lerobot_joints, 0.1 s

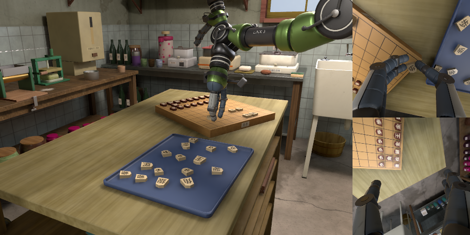R joints -1 56 31 5 -110 7, 745 -199 250, 26 0 -96, 96 -11 26, 126, tips 0 -75 146, 12 74 147, -12 74 147. L joints -16 10 76 -31 -99 -62, 511 148 73, 8 -10 -99, -22 97 -12, 14, tips 0 16 145, 12 -13 146, -12 -16 147. Torso joints 805. Base. Camera 81 911 349, 58 -75 -31, -79 -61 -1
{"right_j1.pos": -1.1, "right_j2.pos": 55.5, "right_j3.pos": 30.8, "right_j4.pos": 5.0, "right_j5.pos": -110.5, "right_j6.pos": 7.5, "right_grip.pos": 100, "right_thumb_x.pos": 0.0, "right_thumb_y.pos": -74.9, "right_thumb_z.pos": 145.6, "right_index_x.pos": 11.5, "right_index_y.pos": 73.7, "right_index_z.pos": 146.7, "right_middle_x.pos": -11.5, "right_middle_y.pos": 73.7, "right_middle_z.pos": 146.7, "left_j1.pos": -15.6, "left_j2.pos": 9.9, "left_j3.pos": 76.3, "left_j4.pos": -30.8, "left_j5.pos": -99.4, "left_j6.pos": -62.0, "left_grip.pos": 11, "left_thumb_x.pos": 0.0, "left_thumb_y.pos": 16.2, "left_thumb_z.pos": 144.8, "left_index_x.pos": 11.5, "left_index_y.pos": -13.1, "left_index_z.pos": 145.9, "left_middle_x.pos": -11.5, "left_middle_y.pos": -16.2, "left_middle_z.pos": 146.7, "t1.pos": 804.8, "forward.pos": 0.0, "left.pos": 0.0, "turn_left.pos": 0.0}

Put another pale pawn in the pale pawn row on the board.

{"right_j1.pos": -1.1, "right_j2.pos": 55.5, "right_j3.pos": 30.8, "right_j4.pos": 5.0, "right_j5.pos": -110.4, "right_j6.pos": 7.5, "right_grip.pos": 100, "right_thumb_x.pos": 0.0, "right_thumb_y.pos": -74.8, "right_thumb_z.pos": 145.6, "right_index_x.pos": 11.5, "right_index_y.pos": 73.6, "right_index_z.pos": 146.8, "right_middle_x.pos": -11.5, "right_middle_y.pos": 73.6, "right_middle_z.pos": 146.8, "left_j1.pos": -22.5, "left_j2.pos": 12.9, "left_j3.pos": 72.9, "left_j4.pos": -31.0, "left_j5.pos": -88.3, "left_j6.pos": -77.2, "left_grip.pos": 0, "left_thumb_x.pos": 0.0, "left_thumb_y.pos": 13.4, "left_thumb_z.pos": 144.5, "left_index_x.pos": 11.5, "left_index_y.pos": -13.3, "left_index_z.pos": 145.9, "left_middle_x.pos": -11.5, "left_middle_y.pos": -12.2, "left_middle_z.pos": 145.5, "t1.pos": 804.8, "forward.pos": 0.0, "left.pos": -0.1, "turn_left.pos": 0.0}
